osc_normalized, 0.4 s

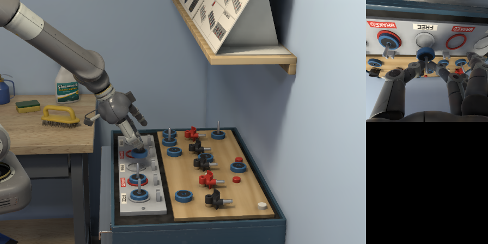R 502 -32 101, 50 -11 -86, 32 94 7, 4, tips 0 -16 176, 30 103 172, 0 12 178, -30 103 172. Base. Camera -168 -1582 799, 44 83 -35, 89 -46 2

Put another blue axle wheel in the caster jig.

[-0.066, 0.005, -0.112, 0.000, 0.000, 0.000, 1.00, 0.000, -0.012, 0.000, 0.000, 0.036, -0.022, 0.000, 0.009, 0.003, 0.000, 0.029, -0.017, 0.000, 0.000, 0.000]
